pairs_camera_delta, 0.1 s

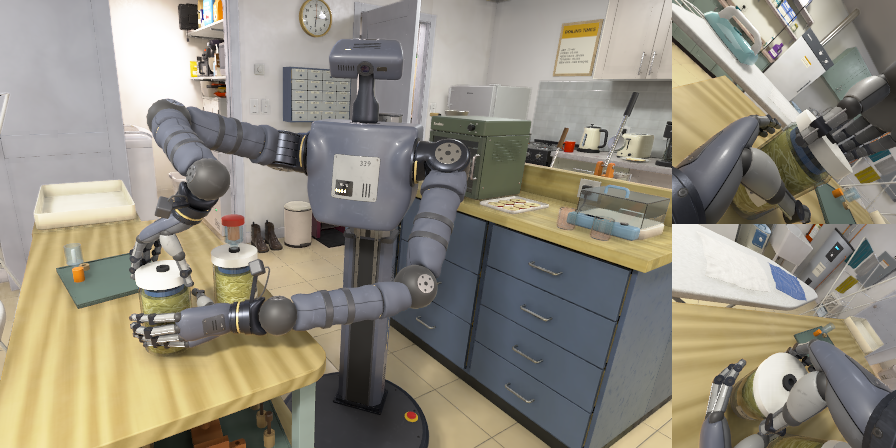R -333 100 795, -3 95 31, -97 -11 23, 96, tips 16 -11 123, 21 104 124, 4 104 126, -13 100 122, -28 95 107. L -331 159 812, -83 -15 54, 55 -26 79, 96, tips 15 20 119, 21 -114 119, 4 -115 121, -12 -115 117, -28 -111 98. Base. Camera 502, 4 -95 -31

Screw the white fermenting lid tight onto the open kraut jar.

R: position x=+0 y=-6 z=+1 rotation rx=+0.1 ry=-8.5 rz=-2.6 grip=-1 thumb thumb_x=-2 thumb_y=-10 thumb_z=-5 index index_x=-1 index_y=+10 index_z=-4 middle middle_x=+0 middle_y=+8 middle_z=-4 ring ring_x=+0 ring_y=+12 ring_z=-3 little little_x=+0 little_y=+11 little_z=-5 | L: position x=-1 y=+0 z=+1 rotation rx=-0.6 ry=-0.1 rz=-0.4 thumb thumb_x=+0 thumb_y=+0 thumb_z=+0 index index_x=+0 index_y=+0 index_z=-1 middle middle_x=+0 middle_y=+0 middle_z=+1 ring ring_x=-1 ring_y=+0 ring_z=+0 little little_x=+0 little_y=+0 little_z=-1 | base forward=+0 left=+0 turn_left=+0.0
